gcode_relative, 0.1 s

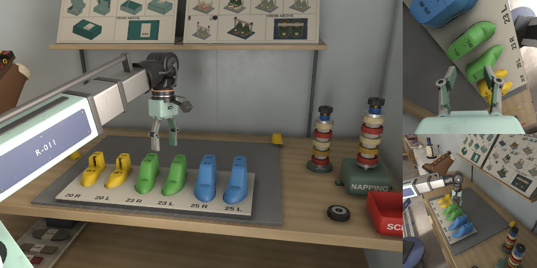R 605 137 126, -11 -9 -99, -99 -12 12, 59. Base. Camera 38 -641 532, 63 68 -37, 73 -68 -2

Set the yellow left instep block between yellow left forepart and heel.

G91 G1 X-5.6 Y18.6 Z-2.3 A1.1 B0.2 C8.5 S58.9
